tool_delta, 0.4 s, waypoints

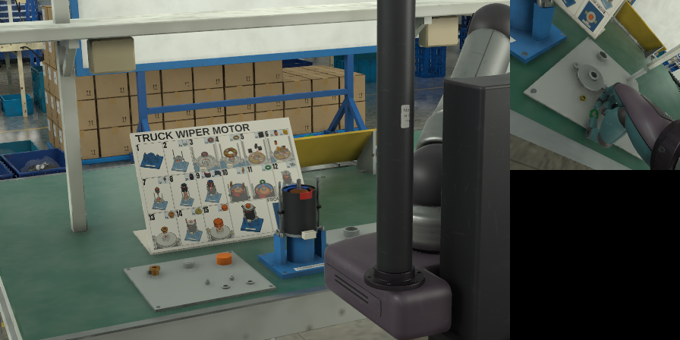R 330 666 1813, 0 100 2, -38 -2 92, 8, tips 18 29 107, 18 61 108, 6 44 73, -10 40 65, -22 39 59. Base. Camera 662, -1 24 97, 100 3 0

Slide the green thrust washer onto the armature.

R500500501500500500492t500503499i501496498m500500495r500500496l501501496 B500499500
